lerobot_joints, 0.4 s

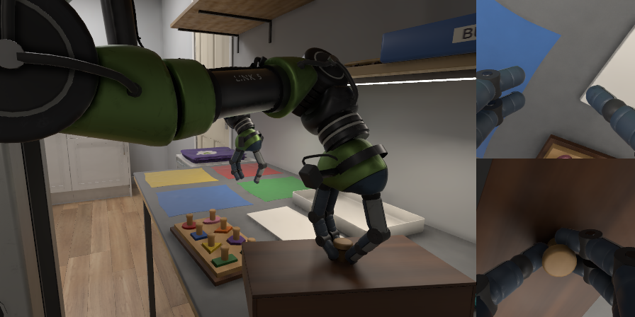R joints -14 -23 119 -40 -96 -93, 320 -235 945, 0 0 -100, -21 98 0, 6, tips 0 -13 144, 12 8 146, -12 11 146. L joints 23 -2 94 40 -90 93, 451 301 903, 0 0 -100, 43 -90 0, 50, tips 0 34 145, 12 -33 147, -12 -33 146. Torso joints 787. Base. Camera 26 -508 1147, 43 88 -20, 90 -43 1
{"right_j1.pos": -13.9, "right_j2.pos": -23.2, "right_j3.pos": 119.4, "right_j4.pos": -40.4, "right_j5.pos": -96.1, "right_j6.pos": -92.6, "right_grip.pos": 4, "right_thumb_x.pos": 0.0, "right_thumb_y.pos": -12.8, "right_thumb_z.pos": 144.0, "right_index_x.pos": 11.5, "right_index_y.pos": 8.2, "right_index_z.pos": 145.7, "right_middle_x.pos": -11.5, "right_middle_y.pos": 11.4, "right_middle_z.pos": 146.4, "left_j1.pos": 23.0, "left_j2.pos": -2.1, "left_j3.pos": 94.0, "left_j4.pos": 39.9, "left_j5.pos": -89.7, "left_j6.pos": 92.8, "left_grip.pos": 40, "left_thumb_x.pos": 0.0, "left_thumb_y.pos": 34.2, "left_thumb_z.pos": 145.2, "left_index_x.pos": 11.5, "left_index_y.pos": -32.9, "left_index_z.pos": 146.5, "left_middle_x.pos": -11.5, "left_middle_y.pos": -32.5, "left_middle_z.pos": 146.3, "t1.pos": 786.9, "forward.pos": 0.0, "left.pos": 0.0, "turn_left.pos": 0.0}

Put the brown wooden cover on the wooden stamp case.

{"right_j1.pos": -24.9, "right_j2.pos": -25.5, "right_j3.pos": 121.1, "right_j4.pos": -39.7, "right_j5.pos": -90.7, "right_j6.pos": -97.5, "right_grip.pos": 0, "right_thumb_x.pos": 0.0, "right_thumb_y.pos": 4.9, "right_thumb_z.pos": 135.2, "right_index_x.pos": 11.5, "right_index_y.pos": -3.7, "right_index_z.pos": 139.9, "right_middle_x.pos": -11.5, "right_middle_y.pos": -5.7, "right_middle_z.pos": 138.5, "left_j1.pos": 23.0, "left_j2.pos": -2.1, "left_j3.pos": 94.0, "left_j4.pos": 39.9, "left_j5.pos": -89.7, "left_j6.pos": 92.7, "left_grip.pos": 39, "left_thumb_x.pos": 0.0, "left_thumb_y.pos": 34.4, "left_thumb_z.pos": 145.2, "left_index_x.pos": 11.5, "left_index_y.pos": -32.6, "left_index_z.pos": 146.5, "left_middle_x.pos": -11.5, "left_middle_y.pos": -32.7, "left_middle_z.pos": 146.2, "t1.pos": 787.0, "forward.pos": 0.0, "left.pos": 0.0, "turn_left.pos": 0.0}
